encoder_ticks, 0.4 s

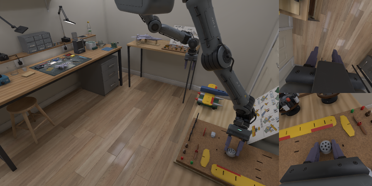R joints 2 29 2 33 -18 -78 -18, 116 -602 882, -69 -26 -68, -35 94 -1, 41. L joints 34 -4 -32 43 -42 -69 -79, 516 29 990, 0 0 -100, -53 85 0, 48. Torso joints 756. Base. Camera -541 -738 1534, 48 68 -55, 82 -57 1
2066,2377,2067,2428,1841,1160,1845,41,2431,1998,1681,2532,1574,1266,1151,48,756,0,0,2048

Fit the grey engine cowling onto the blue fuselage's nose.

1892,2326,2130,2800,1793,1027,2075,31,2432,1999,1680,2530,1576,1268,1149,48,757,0,0,2048
